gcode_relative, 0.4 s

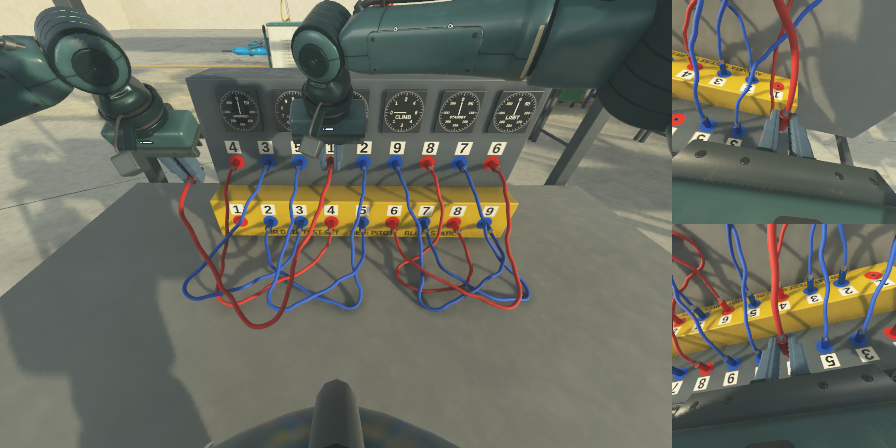R 555 11 231, 43 -1 -90, 1 100 0, 14. L 516 255 226, 43 -1 -90, 1 100 -1, 14. Base. Head 0 40. Camera 114 0 445, 77 0 -64, 0 -100 0

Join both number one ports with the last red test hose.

T1 G91 G1 X38.3 Y0.7 Z-42.2 A0.0 B-0.6 C-0.1 S0.3
T2 G91 G1 X7.8 Y5.4 Z-83.0 A0.1 B0.2 C0.0 S0.0
